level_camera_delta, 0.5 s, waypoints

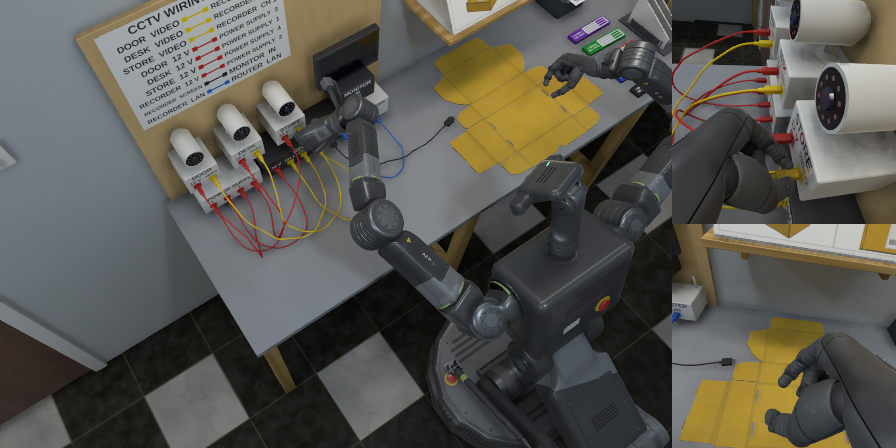R 530 1190 994, -45 88 -15, -33 0 95, 14, tips 15 26 125, 15 67 125, 6 43 74, -10 40 66, -21 39 60. L -131 1273 929, -36 73 58, 75 -14 65, 0, tips 10 -38 124, 16 -57 125, 7 -45 63, -11 -42 56, -22 -42 51. Base. Camera 2246, -3 89 45, 100 3 0

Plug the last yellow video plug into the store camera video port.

R500500501500500500500t500499500i500499500m500500500r500500500l500500500 L501500499500500500501t499501500i499497500m500500501r500500501l500500500 B500500500
